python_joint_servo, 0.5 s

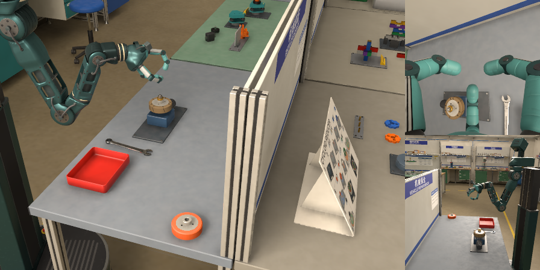R joints 6 14 142 28 -71 149, 548 22 352, 77 6 -63, -53 -48 -70, 36, tips 0 -26 137, 23 13 136, -23 13 136. Torso joints 762. Base. Camera 677 -1416 1059, 1 83 -55, 100 0 2
arm.servo_j([0.101, 0.240, 2.484, 0.491, -1.235, 2.603])
arm.gripper.move(0.036)
arm.move_thumb(0.000, -0.026, 0.137)
arm.move_index(0.023, 0.013, 0.136)
arm.move_middle(-0.023, 0.013, 0.136)
torso.move(0.762)
base.move(0.000, 0.000, 0.000)

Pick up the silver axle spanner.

arm.servo_j([0.072, -0.107, 2.434, 0.591, -0.999, 2.475])
arm.move_thumb(0.000, -0.026, 0.136)
arm.move_index(0.022, 0.013, 0.136)
arm.move_middle(-0.022, 0.013, 0.136)
